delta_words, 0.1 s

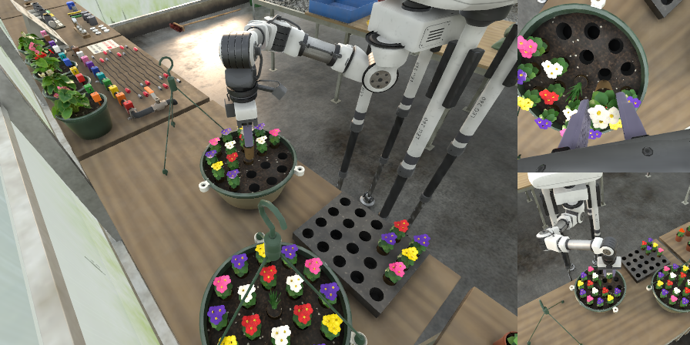R -52 456 555, 1 100 1, 14 1 -99, 33. Base. Camera 1557, -4 73 68, 100 5 0

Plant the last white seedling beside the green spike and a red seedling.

R down 3 near 1 close 1 B500500500
